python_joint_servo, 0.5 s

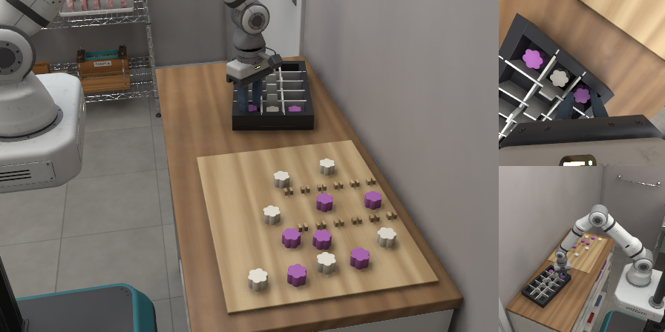R joints -13 41 109 1 31 69, 558 115 49, 0 1 -100, -83 -55 0, 31. Torso joints 544. Base. Camera 325 -1080 723, 15 80 -57, 98 -19 -1
arm.servo_j([-0.226, 0.713, 1.896, 0.011, 0.533, 1.201])
arm.gripper.move(0.031)
torso.move(0.544)
base.move(0.000, 0.000, 0.000)

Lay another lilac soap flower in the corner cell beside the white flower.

arm.servo_j([-0.226, 0.710, 1.898, 0.010, 0.537, 1.201])
arm.gripper.move(0.034)
